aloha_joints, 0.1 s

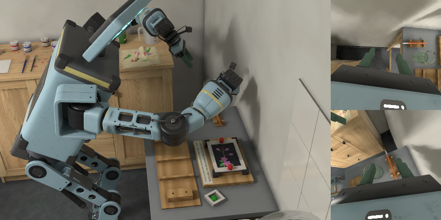R joints 114 22 -68 68 -71 75 -38, 630 -29 159, -2 69 -72, 98 -12 -14, 60. L joints 134 55 -88 124 -107 79 61, 536 213 183, 55 -10 -83, -17 -99 0, 60. Torso joints 339. Base. Camera 285 -1507 1160, 6 81 -58, 99 -10 -4
[2.333, 0.965, -1.533, 2.157, -1.866, 1.370, 1.061, 0.55, 1.991, 0.390, -1.193, 1.181, -1.236, 1.309, -0.660, 0.55, 0.339, 0.000, 0.000, 0.000]

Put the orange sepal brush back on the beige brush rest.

done
